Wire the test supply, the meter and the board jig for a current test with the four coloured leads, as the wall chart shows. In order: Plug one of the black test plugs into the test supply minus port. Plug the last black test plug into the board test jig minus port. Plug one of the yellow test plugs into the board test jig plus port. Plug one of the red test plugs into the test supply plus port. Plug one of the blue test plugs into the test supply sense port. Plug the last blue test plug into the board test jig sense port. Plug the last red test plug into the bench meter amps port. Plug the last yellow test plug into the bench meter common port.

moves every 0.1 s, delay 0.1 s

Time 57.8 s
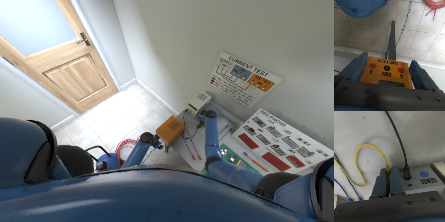C558 R580719350515598514430501572011e557650264 L481714312519597518430500572094e434650231

R505499505
R501499501
R498499498
R497499498
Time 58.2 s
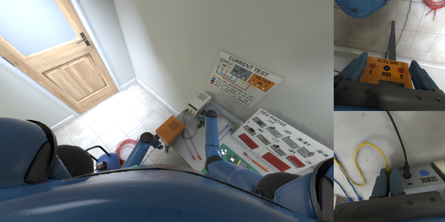C558 R580719349516598515430500572011e556650262 L480714312519597518430500572094e434650230

hold
hold
hold
R498499498500500500518
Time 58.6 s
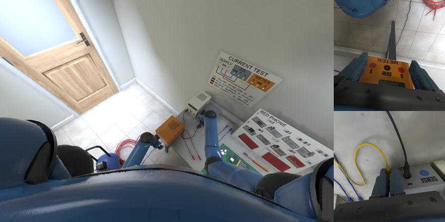C558 R580719349516598515431500572011e556650262 L480714312519597518430500572094e434650230

hold
hold
hold
hold
hold
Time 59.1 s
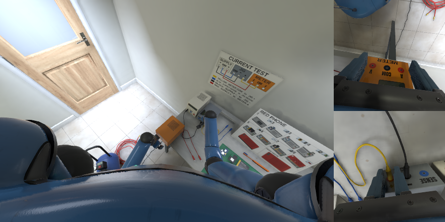C558 R579718349516597515431500572029e556650262 L480714312519597518430500572094e434650230

hold
hold
hold
hold
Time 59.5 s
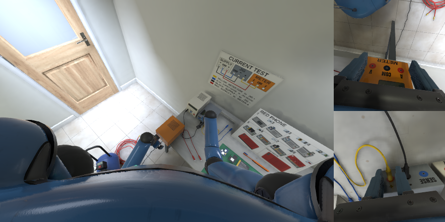C558 R579718349516598515430500572029e556650262 L480714312519597518430500572094e434650230

R496490495
R493483490500502500500
R491485482501513500500
R490491474501524499500
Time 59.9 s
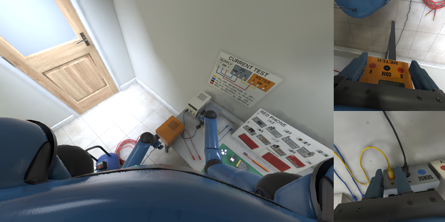C558 R577714346517597515433500575029e556651259 L480714312519597518430500572094e434650230

R490496468502531498500
R491499466502534498500
R491501465501534498500
R490501465501534498500
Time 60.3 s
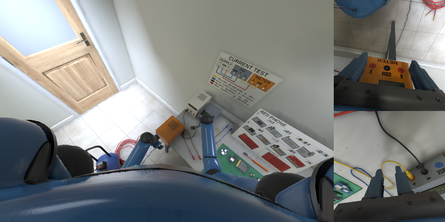C558 R572712330525597506481499598029e553653247 L480714312519597518430500572094e434650230

R490500464501535498500
R490500464500535497500
R489500464500535497500
R489500465500535498500
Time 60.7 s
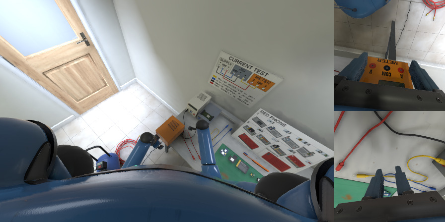C558 R568712316529595494527498596029e552653241 L480714312519597518430500572094e434650230

R489501464500535498500
R489500464499534498500
R488500464499534498500
R488500465499534498500
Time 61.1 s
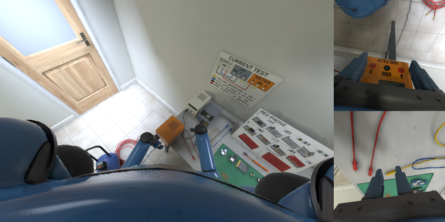C558 R562712298524594478576496565029e553653232 L480714312519597518430500572094e434650230

R489500470498529498500
R491500477498523499500
R495500487499513499500
hold
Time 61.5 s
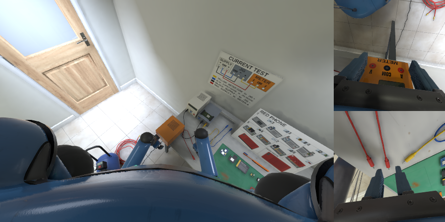C558 R559713288517593469593494535029e553652227 L480714312519597518430500572094e434650230

hold
hold
R502509496500500502500
R503518492499499504500
R503524491499498504500
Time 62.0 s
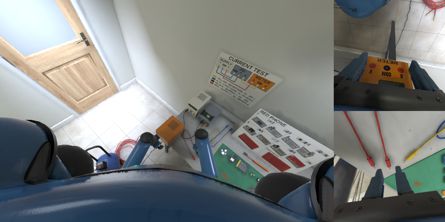C558 R559714288516593468594495535029e553652226 L480714312519597518430500572094e434650230

R503526493499498503500
R502520496
R501512500
R500505500
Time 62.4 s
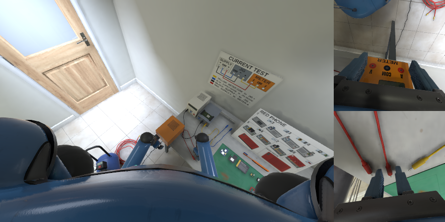C558 R560724285513594467593500537029e552652226 L480714312519597518430500572094e434650230

hold
R500500500500500500472
hold
hold
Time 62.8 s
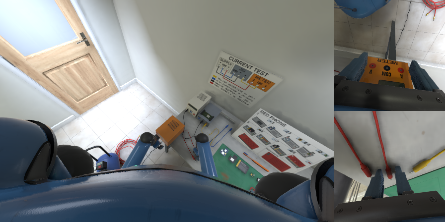C558 R560726285513594467593500537029e552652226 L480714312519597518430500572094e434650230

hold
hold
hold
hold
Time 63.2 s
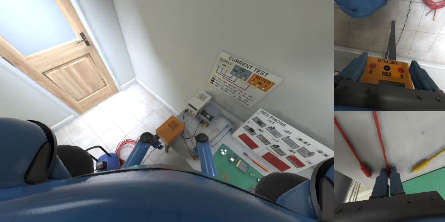C558 R560726285513594467593500537010e552652226 L480714312519597518430500572094e434650230

hold
R499489500
R499478501500499500500
R500471507500495500500
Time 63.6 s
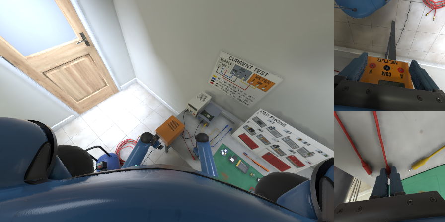C558 R560722285513594467593500537010e552652226 L480714312519597518430500572094e434650230

R500471516500489500500
R498481532500479500500
R497494545499470500500
R497499551499466500500
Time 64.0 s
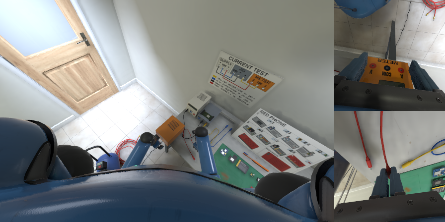C558 R559713296520594472581500559010e553653231 L480714312519597518430500572094e434650231

R497500553501466500500
R496500552501466500500
R496499551501465500500
R496499551501465500500
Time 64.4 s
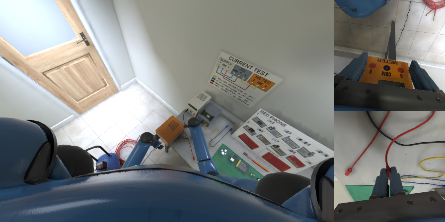C558 R558713321533594488534500594010e551653249 L480714312519597518430500572094e434650230

R495500552500465500500
R495500552500466500500
R494499552501466501500
R494499552501465501500
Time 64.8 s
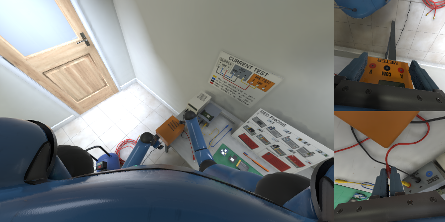C558 R556713341535594503489501599010e549651259 L480714312519597518430500572094e434650230

R494500552501465500500
R494501550501465500500
R494503546500468500500
R497510531500480501500
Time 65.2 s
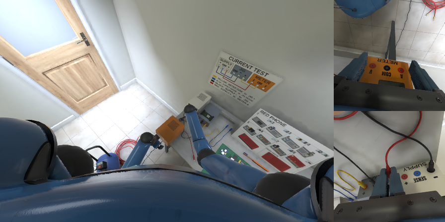C558 R554713364529594521440501580010e548647272 L480714312519597518430500572094e434650230

R500516514501492501500
R501512503
hold
hold
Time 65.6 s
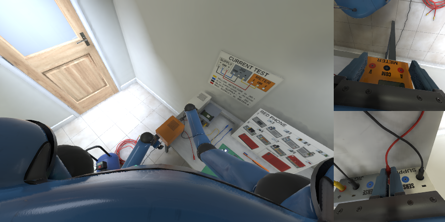C558 R553718370525594525430500571010e548644278 L480714312519597518430500572094e434650230

hold
R502500502
R504500504
R505499505
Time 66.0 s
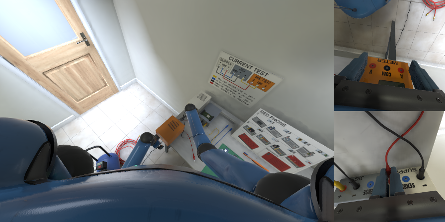C558 R554718371525594525430500572010e548644279 L480714312519597518430500572094e434650230

R505499504
R505500505
R507499507
R508499507
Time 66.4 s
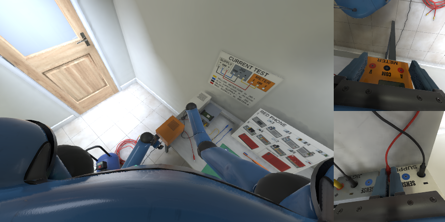C558 R557718373525594524430500572010e549643282 L480714312519597518430500572094e434650230

R508499508
hold
hold
R501499501
